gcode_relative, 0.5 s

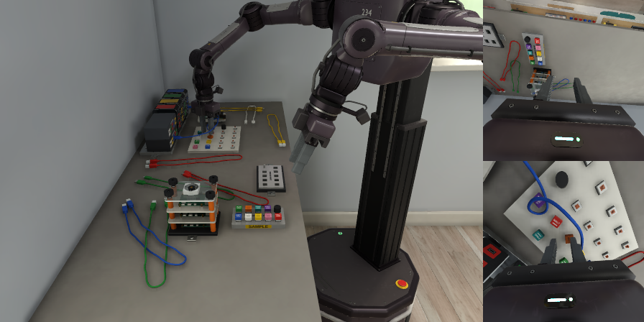R 474 -428 40, 0 0 -100, -49 87 0, 27. L 556 293 248, 33 -17 -93, 47 88 1, 40. Base. Camera 989 882 640, -40 -79 -47, -88 47 -3

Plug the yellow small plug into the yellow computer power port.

T1 G91 G1 X-4.8 Y8.6 Z-16.0 A0.0 B-0.1 C-0.1 S26.7
